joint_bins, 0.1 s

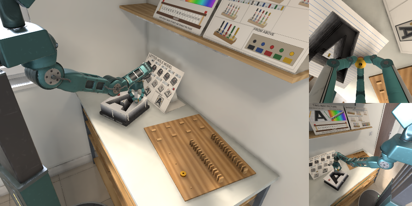R joints 3 53 44 41 -102 86, 626 46 946, 0 0 -100, 14 -99 0, 21, tips 0 -18 152, 16 9 152, -17 10 152. Torso joints 724. Base. Camera -273 -758 1713, 67 49 -55, 60 -80 1

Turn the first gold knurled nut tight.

128 119 146 126 139 155 32 128 129 127 127 127 127 129 127 127 128 128 128 128
